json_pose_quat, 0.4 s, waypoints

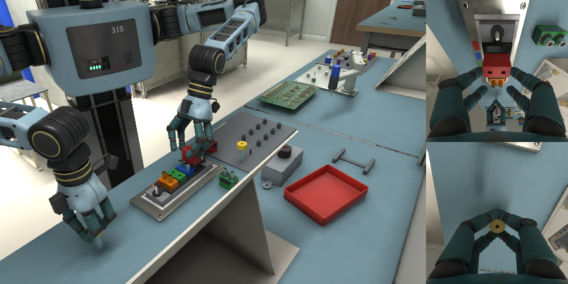R 533 -228 59, 0 0 -100, 90 43 0, 0, tips 19 -3 130, 19 4 130, -19 4 130, -19 -2 129. L 461 37 101, 11 -41 -91, 97 26 0, 41, tips 18 28 132, 19 -29 131, -19 -25 131, -19 25 131. Base. Camera 997 -270 508, -68 50 -53, 60 80 -2
{"right": {"position": [0.533, -0.228, 0.059], "rotation": [0.000, -0.532, -0.847, 0.000], "gripper": 0.000, "thumb": [0.019, -0.003, 0.130], "index": [0.019, 0.004, 0.130], "middle": [-0.019, 0.004, 0.130], "ring": [-0.019, -0.002, 0.129]}, "left": {"position": [0.461, 0.037, 0.101], "rotation": [0.173, 0.594, 0.775, -0.130], "gripper": 0.041, "thumb": [0.018, 0.028, 0.132], "index": [0.019, -0.029, 0.131], "middle": [-0.019, -0.025, 0.131], "ring": [-0.019, 0.025, 0.131]}, "base": [0.000, 0.000, 0.000]}

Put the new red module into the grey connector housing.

{"right": {"position": [0.533, -0.227, 0.059], "thumb": [0.019, 0.002, 0.128], "index": [0.019, -0.005, 0.126], "middle": [-0.019, -0.002, 0.127], "ring": [-0.019, 0.004, 0.127]}, "left": {"position": [0.462, 0.036, 0.086], "rotation": [0.166, 0.593, 0.779, -0.119], "gripper": 0.025, "thumb": [0.018, 0.025, 0.131], "index": [0.019, -0.025, 0.131]}}
